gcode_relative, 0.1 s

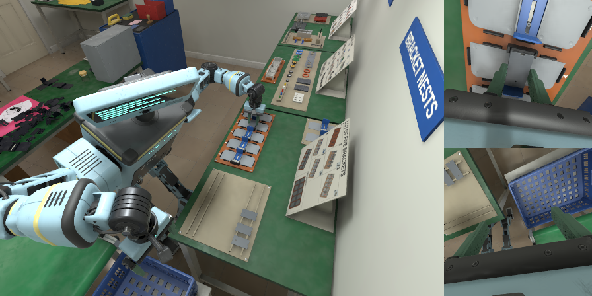R 455 -316 311, 1 0 -100, 1 -100 0, 110. L 306 557 40, 0 0 -100, -98 -17 0, 36. Base. Camera 729 -397 923, -39 56 -73, 84 54 -3

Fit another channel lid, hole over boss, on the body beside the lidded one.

T2 G91 G1 X0.1 Y0.7 Z-1.8 A0.0 B0.0 C0.0 S33.3
